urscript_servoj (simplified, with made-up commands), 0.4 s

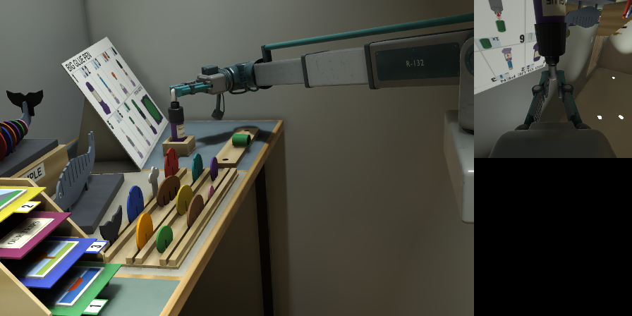R joints 47 80 216 216 89 -96 -100, 799 -463 169, 64 77 0, -77 64 0, 14. Torso joints 681. Base. Camera 259 1172 540, 22 -92 -32, -98 -21 -7
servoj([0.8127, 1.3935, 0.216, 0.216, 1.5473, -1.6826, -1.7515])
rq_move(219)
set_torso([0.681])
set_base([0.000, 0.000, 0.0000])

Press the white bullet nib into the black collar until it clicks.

servoj([0.8132, 1.3709, 0.218, 0.218, 1.5435, -1.6822, -1.7734])
rq_move(255)
